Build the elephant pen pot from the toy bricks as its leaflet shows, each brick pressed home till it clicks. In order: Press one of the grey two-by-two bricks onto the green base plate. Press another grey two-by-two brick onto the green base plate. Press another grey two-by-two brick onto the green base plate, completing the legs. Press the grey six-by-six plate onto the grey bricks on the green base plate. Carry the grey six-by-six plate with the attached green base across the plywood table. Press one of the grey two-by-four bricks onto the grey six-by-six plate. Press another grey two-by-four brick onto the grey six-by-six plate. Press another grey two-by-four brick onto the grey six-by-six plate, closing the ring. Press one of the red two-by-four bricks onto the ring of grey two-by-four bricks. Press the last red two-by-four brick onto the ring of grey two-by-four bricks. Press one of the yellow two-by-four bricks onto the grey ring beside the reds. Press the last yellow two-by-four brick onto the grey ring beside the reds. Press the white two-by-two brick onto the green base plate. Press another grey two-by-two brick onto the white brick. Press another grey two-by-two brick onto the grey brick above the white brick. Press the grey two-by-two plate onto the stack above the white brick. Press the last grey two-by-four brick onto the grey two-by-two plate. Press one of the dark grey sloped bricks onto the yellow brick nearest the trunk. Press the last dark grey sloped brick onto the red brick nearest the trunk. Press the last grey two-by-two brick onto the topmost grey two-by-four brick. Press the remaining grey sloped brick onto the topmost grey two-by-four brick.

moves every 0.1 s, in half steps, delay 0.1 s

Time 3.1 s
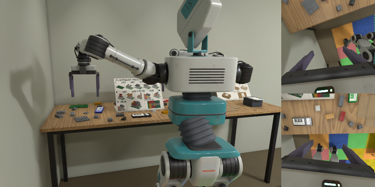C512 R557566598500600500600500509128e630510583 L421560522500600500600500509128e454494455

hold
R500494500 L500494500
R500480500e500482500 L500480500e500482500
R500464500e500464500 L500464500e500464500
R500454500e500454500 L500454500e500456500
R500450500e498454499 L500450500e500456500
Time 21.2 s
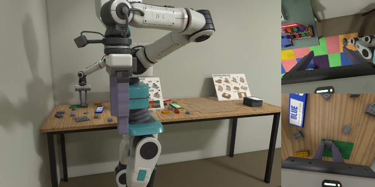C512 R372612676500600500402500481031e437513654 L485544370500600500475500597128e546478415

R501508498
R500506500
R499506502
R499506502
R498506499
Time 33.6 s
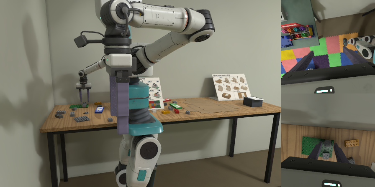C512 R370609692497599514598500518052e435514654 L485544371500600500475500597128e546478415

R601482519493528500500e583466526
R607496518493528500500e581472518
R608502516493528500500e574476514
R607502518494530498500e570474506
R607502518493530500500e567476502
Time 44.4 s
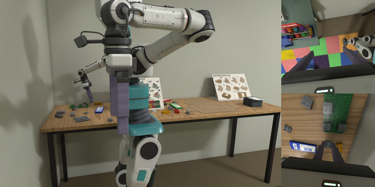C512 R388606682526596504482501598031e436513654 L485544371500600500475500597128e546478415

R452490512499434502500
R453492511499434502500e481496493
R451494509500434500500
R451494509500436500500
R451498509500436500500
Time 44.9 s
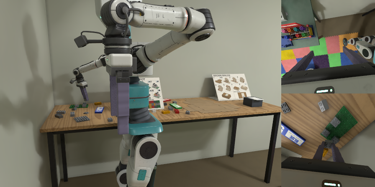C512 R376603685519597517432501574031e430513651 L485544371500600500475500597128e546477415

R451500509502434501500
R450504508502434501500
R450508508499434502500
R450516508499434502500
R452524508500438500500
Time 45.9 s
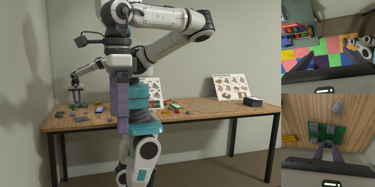C512 R354611689495596526402500481031e422518646 L485544370500600500475500597128e546478415

hold
hold
hold
R500504500497500501500
R499508502497502501500
R499510502
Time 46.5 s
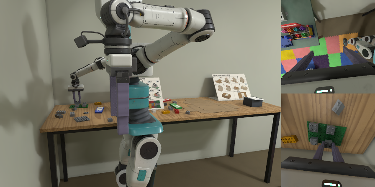C512 R354612689495597525402500481031e422519646 L485544370500600500475500597128e546477415

R500510500
R500506500
R500504500
R500512500498500499500
R499522502
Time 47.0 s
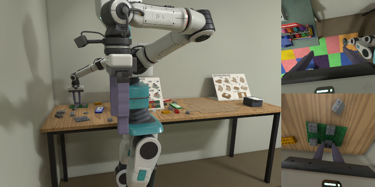C512 R354614689495597525402500482031e421520645 L485544370500600500475500597128e546477415

R499522502
hold
hold
R500510500
R500502500500500500513
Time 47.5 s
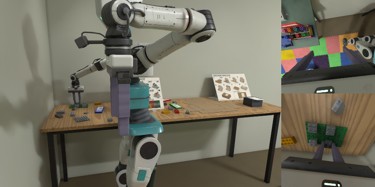C512 R354615689496597524402500482031e419522643 L485545370500600500475500597128e546477415

hold
hold
hold
hold
hold
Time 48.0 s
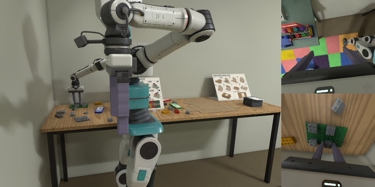C512 R354615689496597525402500482044e420521644 L485544370500600500475500597128e546478415

R500494500
R500472500
R500450493500502500540
R501450453498512499540
R503464409494526498540
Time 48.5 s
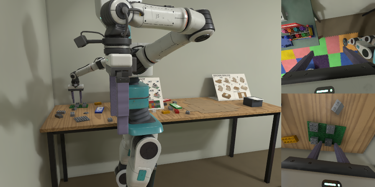C512 R354610688496597525401500483064e422518646 L485544371500600500475500597128e546477415

R505482387493532500532
R508496382493534500500
R517502380491536499500
R522504379491538499500e500494500
R530502382491538499500e502494501
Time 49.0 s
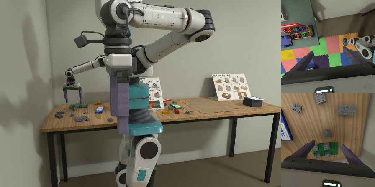C512 R356605659501598519401499512116e426515649 L485544371500600500475500597128e546477415

R533502384490538501500e503496502
R539502385492540502500e505496503
R546502387492540502500
R552502391491540504500
R559502395491542504500
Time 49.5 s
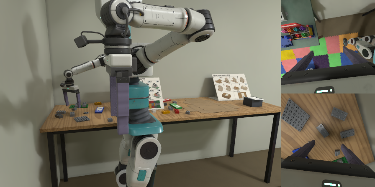C512 R366605627505599511411499546116e427513649 L485544371500600500475500597128e546478415

R564502399491542504500
R569504402490542505500
R575508408491544506500
R575514419494542506500
R552522448495528504500
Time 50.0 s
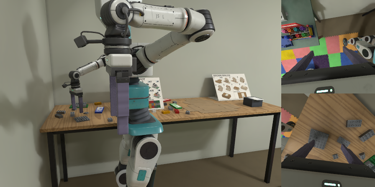C512 R384606600501600502437499577116e430514651 L485544370500600500475500597128e546478415

R524524477496512500500
R509516494498504499500
hold
hold
hold
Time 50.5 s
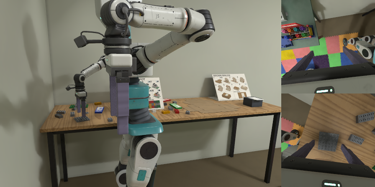C512 R391610593500600500448499585116e430515651 L485544371500600500475500597128e546478415

hold
hold
R499500502
hold
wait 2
R502524501
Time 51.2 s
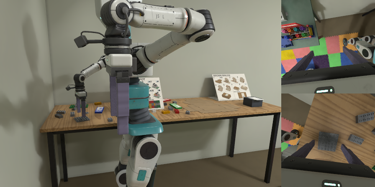C512 R391610593500600500447500585116e430515651 L485544371500600500475500597128e546478415

R503546499
R503544499e485504493
R500528500500500500460e488504493
R497512501500500500460e495504497
R502504501498500499460
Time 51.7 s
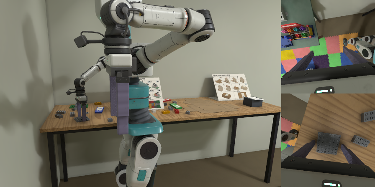C512 R392618593500600500447500585116e428517649 L485544371500600500475500597128e546478415

R500500500
R500500500500500500460
R500500500502500501490
R500498500500500500490
R501486498500500500490
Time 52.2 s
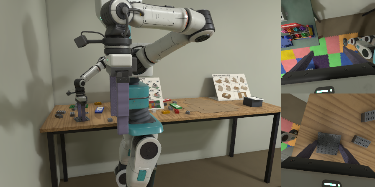C512 R391619593500600500448500585095e428517649 L485544370500600500475500597128e546478415

R495472504
R470454533500506500500
R443444563500510500500
R430458584500514500500
R430478595500514500500
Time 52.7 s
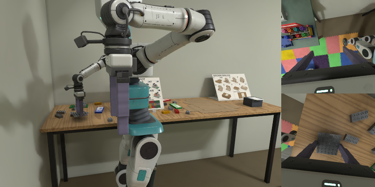C512 R387611598500600500450500587095e432514652 L485544370500600500475500597128e546478415

R435488606500514500500
R444492611502514501500
R452496614502514501500
R459496616502514501500
R467494619502514501500
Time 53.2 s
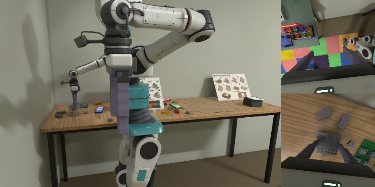C512 R369606629501600499463501593095e435512653 L485544371500600500475500597128e546478415

R475496622502512501500
R481496623502512501500
R489494623502514501500
R497498624503512499500e480500490
R502502620503512499500
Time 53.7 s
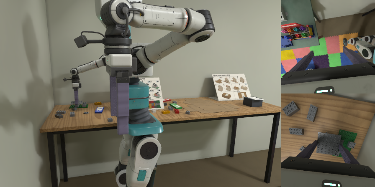C512 R362604662500600499475501597095e433513652 L485544371500600500475500597128e546478415

R503512589503508502500
R505526553503504502500
R501524524503502499500
R500518507
hold
